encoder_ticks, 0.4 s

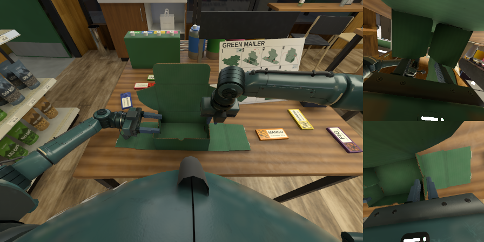R joints 86 34 -95 112 71 -80 77, 447 -92 116, 24 3 -97, 5 -100 -2, 17. L joints 27 44 -43 84 138 -63 83, 445 118 88, 2 -99 -10, 100 2 1, 60. Torso joints 353. Base. Head 3 50. Camera 103 4 517, 64 4 -77, 6 -100 0
3027,2436,965,3318,2856,1140,2928,17,2354,2548,1559,3005,3621,1329,2988,60,353,0,0,2048,2085,2619

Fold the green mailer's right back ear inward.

2989,2625,1050,3266,3078,1211,2653,8,2354,2546,1553,2986,3609,1327,2983,61,352,0,0,2048,2084,2618
